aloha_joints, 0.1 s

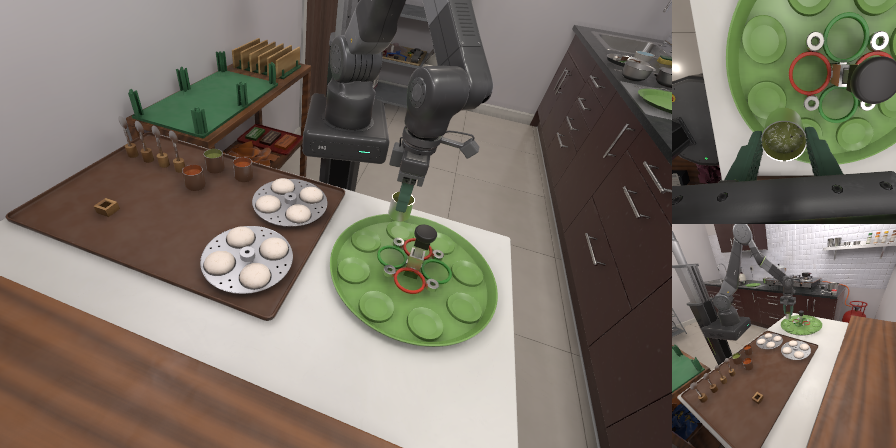R joints -22 38 92 0 50 125, 519 117 122, 0 -1 -100, 98 -22 0, 45. Torso joints 423. Base. Camera 1092 -43 552, -74 4 -67, -4 99 10
[-0.389, 0.658, 1.608, -0.006, 0.879, 2.187, 0.41, 0.423, 0.000, 0.000, 0.000]

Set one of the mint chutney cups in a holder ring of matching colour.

[-0.468, 0.717, 1.496, 0.005, 0.931, 2.285, 0.36, 0.423, 0.000, 0.000, 0.000]
